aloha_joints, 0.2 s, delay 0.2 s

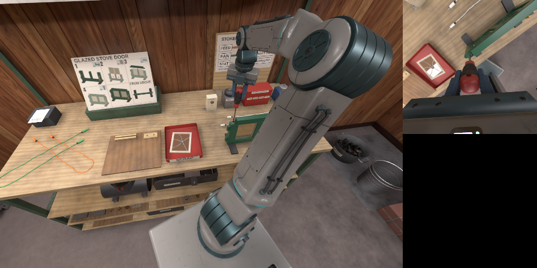R joints 84 25 60 98 -24 70 -146, 428 -298 348, -1 -1 -100, -79 -61 1, 31. Torso joints 591. Base. Head -28 50. Camera -10 114 778, 57 -30 -77, -47 -88 0
[1.465, 0.441, 1.045, 1.713, -0.414, 1.229, -2.544, 0.28, 0.591, 0.000, 0.000, 0.000, -0.489, 0.872]

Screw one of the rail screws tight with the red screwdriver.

[1.364, 0.389, 0.884, 1.718, -0.328, 1.194, -1.994, 0.20, 0.591, 0.000, 0.000, 0.000, -0.489, 0.872]
